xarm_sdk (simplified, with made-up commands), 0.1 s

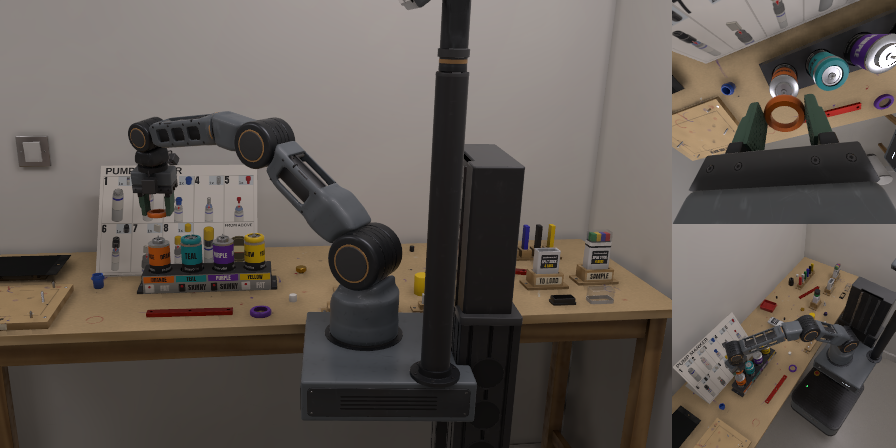R 550 -336 205, -1 -14 -99, -100 6 0, 48. Base. Camera 131 1247 647, -1 -96 -29, -100 1 1
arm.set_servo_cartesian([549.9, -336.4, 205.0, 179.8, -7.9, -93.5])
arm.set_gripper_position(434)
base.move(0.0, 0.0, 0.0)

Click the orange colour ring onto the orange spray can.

arm.set_servo_cartesian([552.9, -335.4, 183.7, 180.1, -8.0, -93.5])
arm.set_gripper_position(359)
base.move(0.1, 0.0, 0.0)
